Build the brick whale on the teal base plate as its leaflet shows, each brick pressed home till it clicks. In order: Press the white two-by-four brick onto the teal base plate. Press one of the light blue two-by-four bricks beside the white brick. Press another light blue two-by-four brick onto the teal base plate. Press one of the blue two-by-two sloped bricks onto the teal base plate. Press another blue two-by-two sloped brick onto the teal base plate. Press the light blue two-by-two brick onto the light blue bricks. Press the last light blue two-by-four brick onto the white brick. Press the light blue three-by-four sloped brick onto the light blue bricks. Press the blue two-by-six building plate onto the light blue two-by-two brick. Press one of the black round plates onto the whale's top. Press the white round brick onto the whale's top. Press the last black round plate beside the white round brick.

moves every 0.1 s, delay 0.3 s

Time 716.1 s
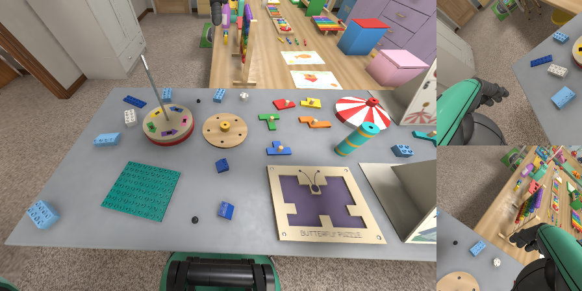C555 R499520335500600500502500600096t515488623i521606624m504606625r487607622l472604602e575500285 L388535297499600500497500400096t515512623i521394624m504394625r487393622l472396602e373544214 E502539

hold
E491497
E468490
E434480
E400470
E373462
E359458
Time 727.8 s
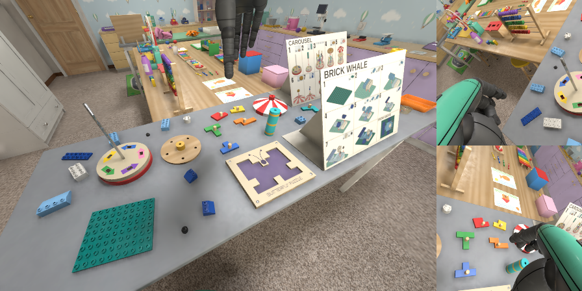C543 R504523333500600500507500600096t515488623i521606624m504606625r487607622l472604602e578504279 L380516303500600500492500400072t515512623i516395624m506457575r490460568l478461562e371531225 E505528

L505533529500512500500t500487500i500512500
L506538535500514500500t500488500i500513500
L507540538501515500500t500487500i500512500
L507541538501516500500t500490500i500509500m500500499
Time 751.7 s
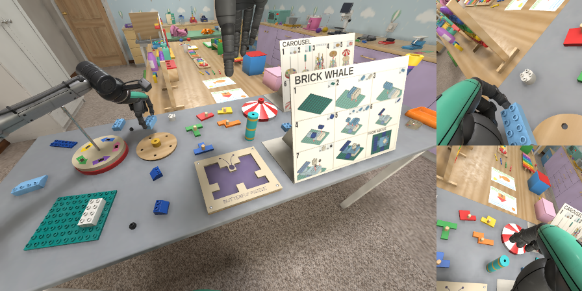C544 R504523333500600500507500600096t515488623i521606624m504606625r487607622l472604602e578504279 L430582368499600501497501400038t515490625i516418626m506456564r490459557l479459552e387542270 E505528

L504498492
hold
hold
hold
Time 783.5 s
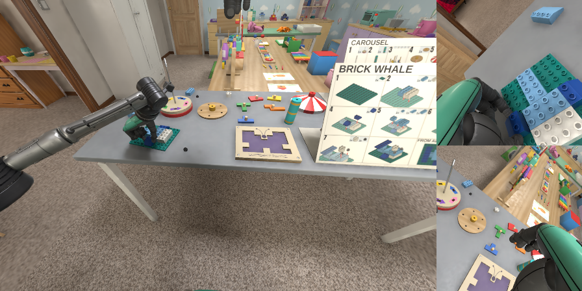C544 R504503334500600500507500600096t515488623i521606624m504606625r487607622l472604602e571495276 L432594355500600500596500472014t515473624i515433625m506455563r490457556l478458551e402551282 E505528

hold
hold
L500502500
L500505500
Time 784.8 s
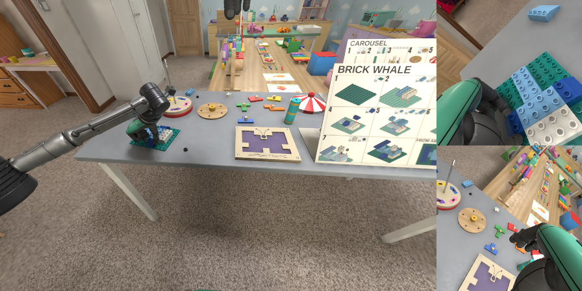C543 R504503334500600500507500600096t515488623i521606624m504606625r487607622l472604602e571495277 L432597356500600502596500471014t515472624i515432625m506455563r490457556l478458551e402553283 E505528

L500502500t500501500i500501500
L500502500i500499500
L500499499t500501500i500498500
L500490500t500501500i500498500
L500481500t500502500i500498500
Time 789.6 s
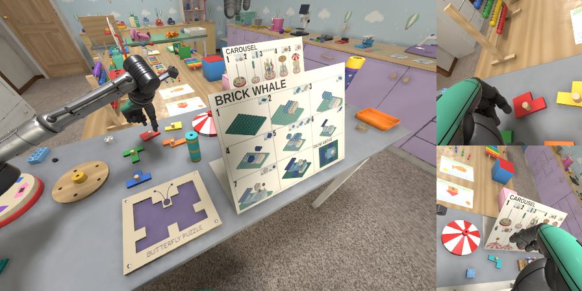C544 R504503334500600500507500600096t515488623i521606624m504606625r487607622l472604602e571495276 L436581358500600500582500443028t514483624i515424625m506457574r490459566l478461559e399547282 E505528

hold
hold
hold
hold
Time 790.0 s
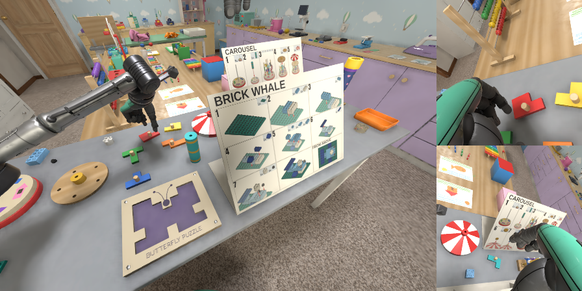C544 R504503334500600500507500600096t515488623i521606624m504606625r487607622l472604602e571495277 L436580358500600500582500443028t514483624i515424625m506457574r490459566l478461559e400547282 E505528

L513500501501507499500t500502500i500497500
L526501504503515498500t500504500i500496500
L537502506504525496500
L541502507505532494500
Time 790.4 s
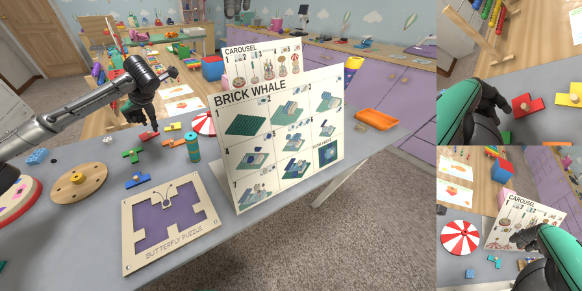C544 R504503334500600500507500600096t515488623i521606624m504606625r487607622l472604602e571495276 L436581358500600500582500443028t514483624i515424625m506457574r490459566l478461559e400547282 E505528

L543502507505536493500t501501500
L543502507504536492500e496503496
L544502506503536492500e498502498
L544502505502537491500
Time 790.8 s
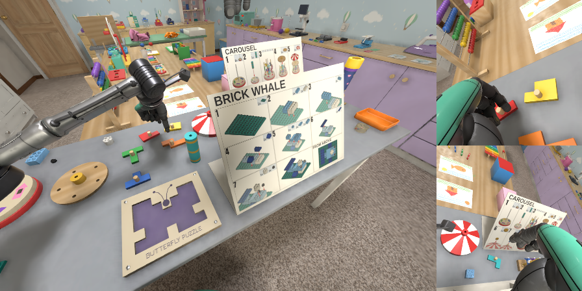C544 R504503334500600500507500600096t515488623i521606624m504606625r487607622l472604602e571495276 L449581361505600504560500420033t514487624i515420625m506457574r490459566l478461559e400549282 E505528

L545502503501537490500
L545502501501537490500
L544502498500536491500
L544502495498536491500
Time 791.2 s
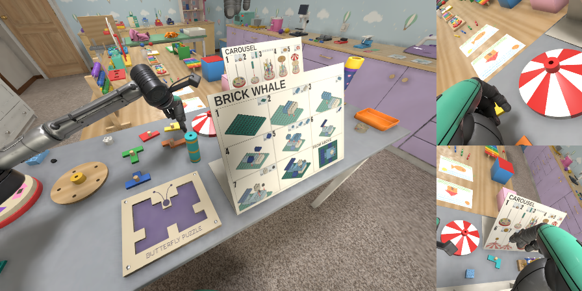C544 R504503334500600500507500600096t515488623i521606624m504606625r487607622l472604602e571495276 L467583364517598501513499401033t515487624i515420625m506457574r490459566l478461559e400550282 E505528

L545502493497537491500
L545502492496537492500
L544503492495536493500
L543503492494536494500
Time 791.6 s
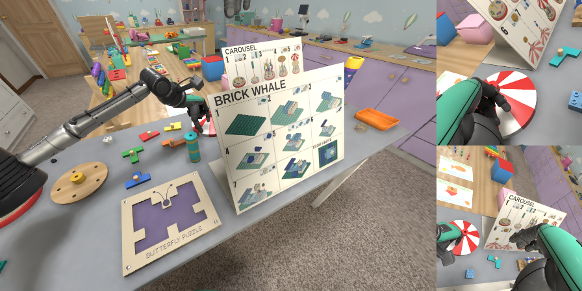C544 R504503334500600500507500600096t515488623i521606624m504606625r487607622l472604602e571495276 L486584363527596488462499407033t515487624i515420625m506457574r490459566l478461559e407553285 E505528

L539506493495533495500
L534507494495529496500
L522511495497519498500
L511512497499509499500
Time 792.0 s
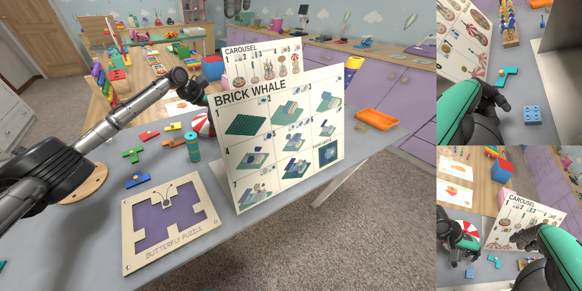C544 R504503334500600500507500600096t515488623i521606624m504606625r487607622l472604602e571495276 L504585359525591467421499438033t515487624i515420625m506457574r490459566l478461559e426555293 E505528

L502509500
hold
L499500500
hold
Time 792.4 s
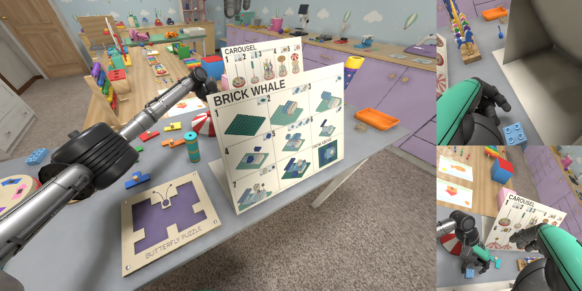C544 R504503334500600500507500600096t515488623i521606624m504606625r487607622l472604602e570495276 L514589356517588456407500464033t515487624i515420625m506457574r490459566l478461559e445551297 E505528

hold
L499506501t500497500i500503500
L499512502500499500500t500495500i501504500l501500500
L499514502t501485498i502514498m500500498r500500498l501500499
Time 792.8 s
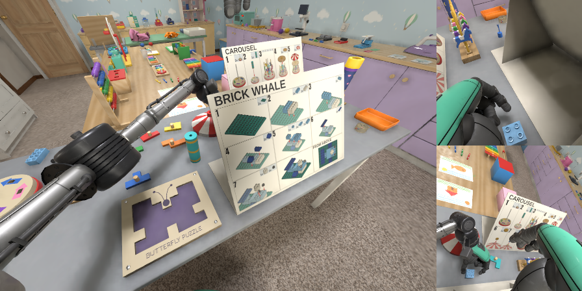C544 R504503334500600500507500600096t515488623i521606624m504606625r487607622l472604602e571495276 L514590356517588456407500464033t515487624i515420625m506457574r490459566l478461559e446551297 E505528

L500512501500499501500t500499500i500501500m500499500r500501500l501500501
L500510500t500490499i500510499m500500499r500500499l500500499
L500508500500500500500t499506501i499494501m500500501r500500501l500500501
L500504500
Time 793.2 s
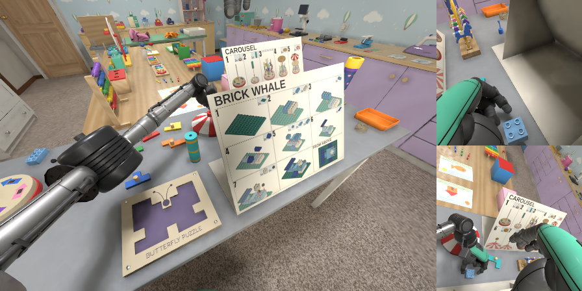C544 R504503334500600500507500600096t515488623i521606624m504606625r487607622l472604602e571495276 L514594357518588456407500463025t515481624i516426625m506457574r490459566l479461559e447552296 E505528

hold
hold
hold
Lt500496500i500502500
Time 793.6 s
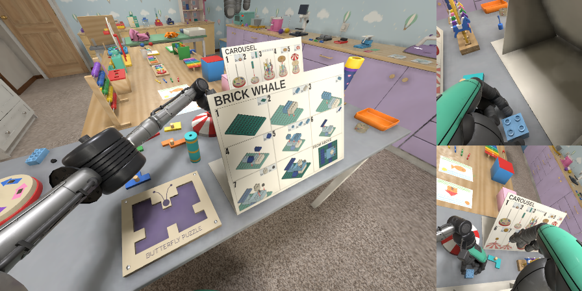C544 R504503334500600500507500600096t515488623i521606624m504606625r487607622l472604602e571495276 L514598357517588456407500463024t515480624i515426625m506457574r490460566l479461559e448553296 E505528

Lt500494500i500504500
Li500505500
Lt500496500i500504500
Lt500496500i500504500
Li500504500
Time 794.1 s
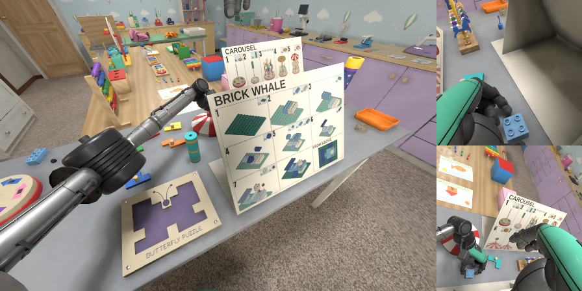C544 R504503334500600500507500600096t515488623i521606624m504606625r487607622l472604602e571495276 L514598357517588456407500463024t515480624i515426625m506457574r490460566l479461560e448553296 E505528

Lt500496500i500504500
Lt501500500i500501500
Lt501489497i501511497m500500499r500500499l500500499
Lt502477493i503523493m500500497r500500497l500500497
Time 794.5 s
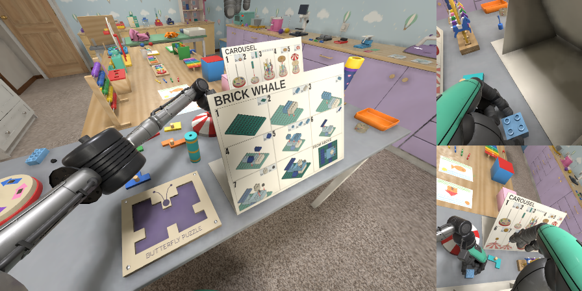C544 R504503334500600500507500600096t515488623i521606624m504606625r487607622l472604602e571495276 L514598357517588456407500463017t515475624i515430625m506457574r490460566l479461560e448553296 E505528

L500498500t503469488i505530488l501500497
L498489499m500500497r500500497
L495477498t503469488i505530488m500500497r500500497l501499498e486493502
L485466494m500500497l500500498
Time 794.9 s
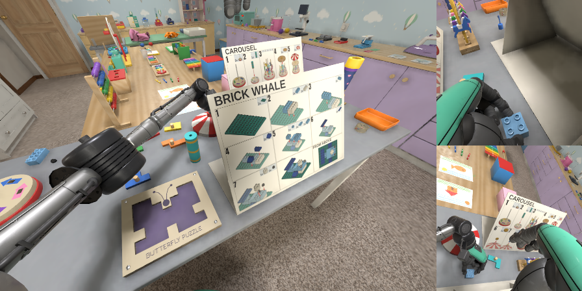C544 R504503334500600500507500600096t515488623i521606624m504606625r487607622l472604602e571495276 L514598357517588456407500463014t515473624i515432625m507457572r490460564l479461558e448553296 E505528

L474461490m500500497r500500497l500500498
L464461487m500500497r500500497l500500498
L458462485
L455462484m500500497r500499497l500499498
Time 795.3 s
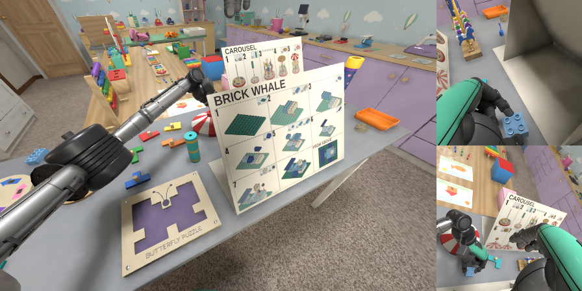C544 R504503334500600500507500600096t515488623i521606624m504606625r487607622l472604602e571495276 L510587356517589457407500463013t515472624i516432625m507457568r490460561l479460555e442551296 E505528

L454463483
L454465482499501500500e463490488
L453469479499502500500m500499498r499499499l500499499e463490486
L452475474499503500500
